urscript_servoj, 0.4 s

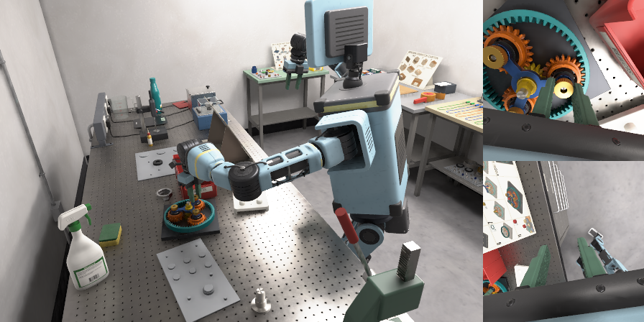R joints 130 54 -78 118 -69 109 112, 367 -250 365, 19 -1 -98, -69 -72 -12, 41. L joints 86 50 -71 79 -102 93 -165, 540 378 77, 0 0 -100, -19 -98 0, 26. Torso joints 495. Base. Camera -192 1319 833, 43 -78 -46, -89 -46 -5
servoj([2.2746, 0.9449, -1.3538, 2.0518, -1.2033, 1.8941, 1.9560]) # right
rq_move(159) # right
servoj([1.4934, 0.8739, -1.2370, 1.3727, -1.7794, 1.6184, -2.8749]) # left
rq_move(195) # left
set_torso([0.495])
set_base([0.000, 0.000, 0.0000])

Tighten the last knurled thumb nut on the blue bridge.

servoj([2.2751, 0.9445, -1.3536, 2.0524, -1.2029, 1.8941, 1.9570]) # right
servoj([1.4756, 0.8707, -1.2067, 1.3757, -1.8046, 1.6292, -2.3280]) # left
rq_move(160) # left
set_base([0.000, 0.000, -0.0002])
